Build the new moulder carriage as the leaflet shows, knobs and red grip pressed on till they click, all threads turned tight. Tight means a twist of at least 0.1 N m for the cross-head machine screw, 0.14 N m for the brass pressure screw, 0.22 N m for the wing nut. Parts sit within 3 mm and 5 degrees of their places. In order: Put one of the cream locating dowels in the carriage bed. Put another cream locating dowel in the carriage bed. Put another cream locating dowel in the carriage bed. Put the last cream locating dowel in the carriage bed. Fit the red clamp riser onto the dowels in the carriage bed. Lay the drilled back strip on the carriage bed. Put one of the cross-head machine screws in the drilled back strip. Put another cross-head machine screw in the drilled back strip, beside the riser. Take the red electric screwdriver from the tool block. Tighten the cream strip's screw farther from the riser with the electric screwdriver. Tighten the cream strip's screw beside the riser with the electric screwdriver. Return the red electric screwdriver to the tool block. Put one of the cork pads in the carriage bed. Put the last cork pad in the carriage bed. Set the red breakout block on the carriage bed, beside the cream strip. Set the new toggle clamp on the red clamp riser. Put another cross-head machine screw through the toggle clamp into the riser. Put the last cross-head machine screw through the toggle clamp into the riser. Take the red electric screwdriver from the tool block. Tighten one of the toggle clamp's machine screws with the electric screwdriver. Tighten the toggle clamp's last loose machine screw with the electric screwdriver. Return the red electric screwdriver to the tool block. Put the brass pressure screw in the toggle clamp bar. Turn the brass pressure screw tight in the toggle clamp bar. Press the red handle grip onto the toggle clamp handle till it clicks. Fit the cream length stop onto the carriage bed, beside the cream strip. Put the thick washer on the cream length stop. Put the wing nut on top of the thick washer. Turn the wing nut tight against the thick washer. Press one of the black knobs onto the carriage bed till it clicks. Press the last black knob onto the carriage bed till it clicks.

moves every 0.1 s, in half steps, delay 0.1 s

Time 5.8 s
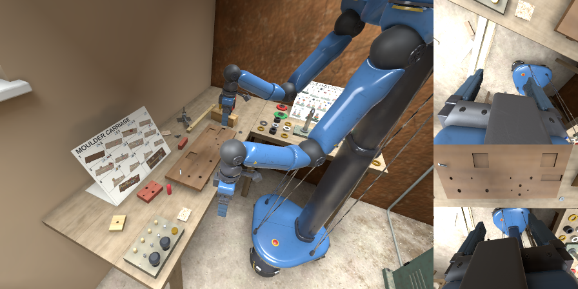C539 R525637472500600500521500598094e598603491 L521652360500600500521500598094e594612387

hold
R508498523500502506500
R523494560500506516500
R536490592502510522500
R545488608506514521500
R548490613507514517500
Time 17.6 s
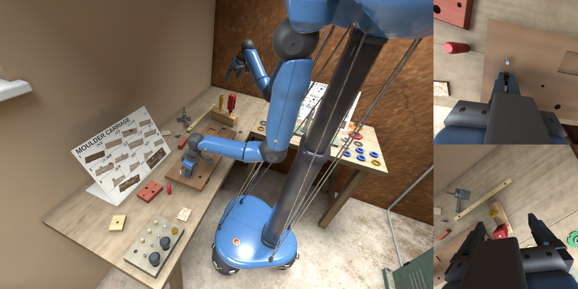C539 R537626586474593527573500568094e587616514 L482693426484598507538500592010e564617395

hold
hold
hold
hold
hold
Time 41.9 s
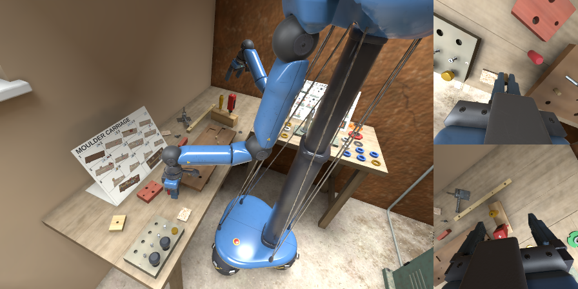C539 R537626586474593527573500568094e587616514 L474686393500600499514501599011e551618398

L563498612502526499500
L563498614502526499500
L565498613502528499500
L565496613502528499500
L563496614504526500500
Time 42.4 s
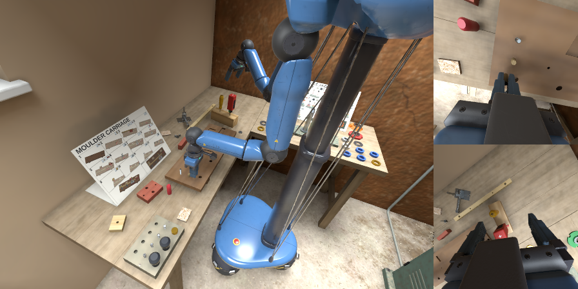C539 R536626586474593528573500568094e587616514 L491685423500600498538502592011e564617395

L563498614504526498500
L563498612502526499500
L563496614502526499500
L565496613501526497500
L565496613501526497500
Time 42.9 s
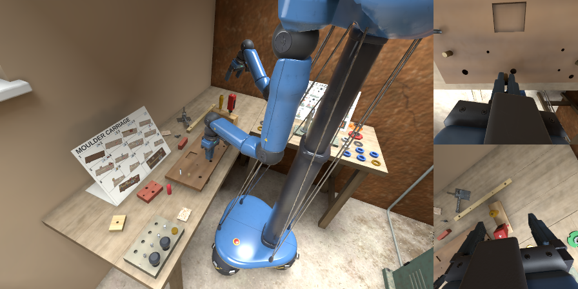C539 R536626586474593528573500568094e587616514 L509684454499600499560501580011e560617392

L563496614502526499500
L563496614502526499500
L561498608501526497500
L548512583501520497500
L532522555502512499500
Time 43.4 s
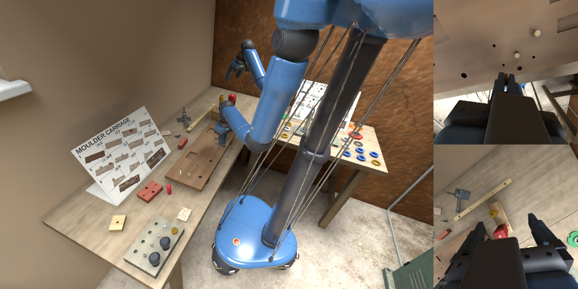C539 R536626586474593528573500568094e587616514 L525684484499600499577501564011e552617408

L516516528502506499500
hold
hold
hold
L501510502
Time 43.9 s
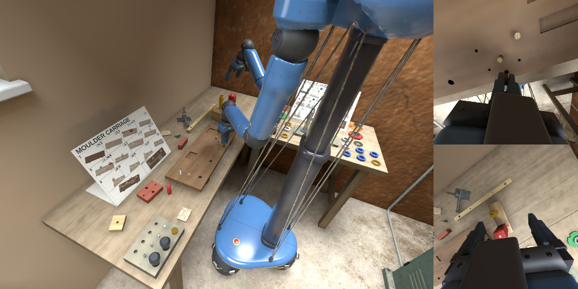C539 R536626586474593527573500568094e587616514 L528687489500600500579500561011e551616414

L502518504
L502520504
L501522502
L500522500
L499520498
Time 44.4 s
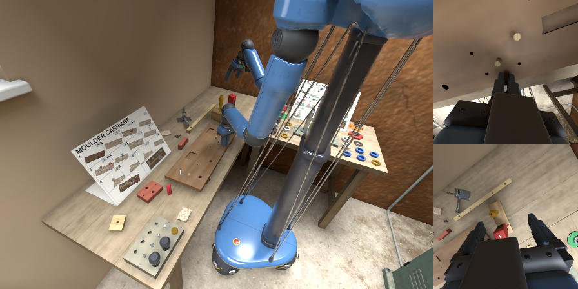C539 R536626586474593527573500568094e587616514 L528692490500600499579500561011e550616415

L499512498
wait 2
L500504500500500500500
hold
L500504500500500500513
hold
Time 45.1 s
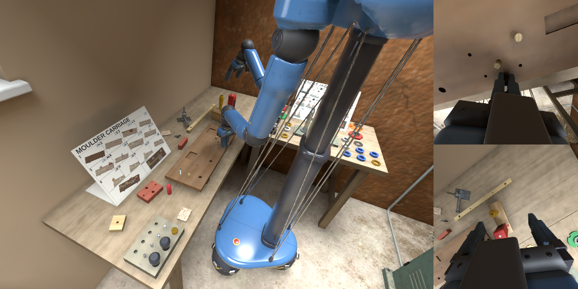C539 R536626586474593528573500568094e587616514 L528694490500600500579500561011e550616415

hold
hold
hold
L502504499
hold
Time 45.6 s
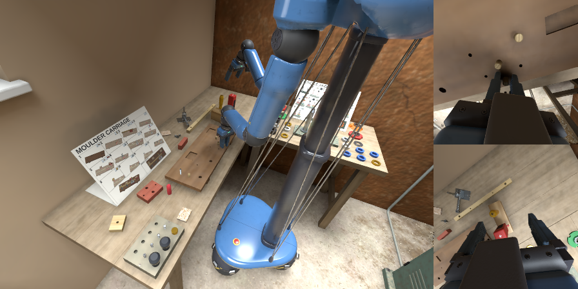C539 R536626586474593528573500568094e587616514 L528694490500600500579500561023e550616415

hold
L502480499
L496458493500496500540
L465460466500478500540
L431472434500458500540
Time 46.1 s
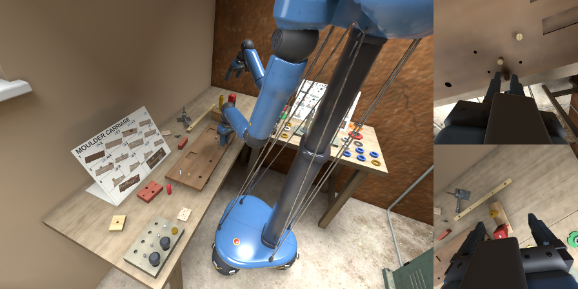C539 R536626586474593527573500568094e587616514 L527688488500600500577500564024e551616414

L414476418500448500540
L412476417500444500540
L412480417498444501540
L411484415498444501540
L411490415498444501527
